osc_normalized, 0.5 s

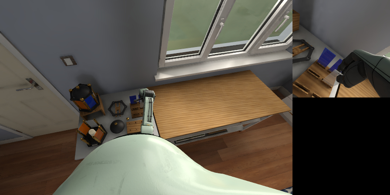R 691 -91 899, 0 -1 -100, 100 5 0, 0, tips 20 45 148, 31 63 150, 9 64 150, -13 49 74. Base. Camera 101 -13 1787, 56 -10 -82, -18 -98 0

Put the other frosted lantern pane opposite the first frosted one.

[-0.179, 0.284, 0.332, 0.000, -0.004, -0.015, 1.00, 0.000, 0.000, 0.000, 0.000, 0.000, 0.000, 0.000, 0.000, 0.000, 0.000, 0.008, -0.026, 0.000, 0.000, 0.000]
